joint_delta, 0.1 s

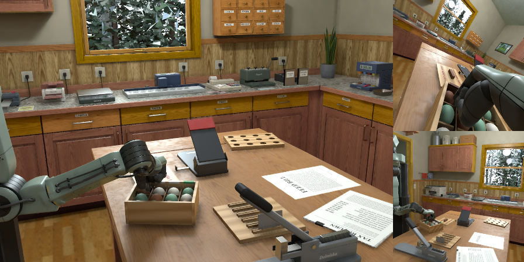R joints -44 -2 113 54 -91 -57, 221 405 69, -23 25 -94, -38 87 33, 0, tips 27 53 97, 23 59 150, 8 52 90, -13 48 80. Torso joints 708. Base. Camera 1026 -402 574, -58 77 -27, 80 60 -2

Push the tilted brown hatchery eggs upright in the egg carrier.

R503503502502493503500t501500501i501499499m500500500r500500501 B500500500
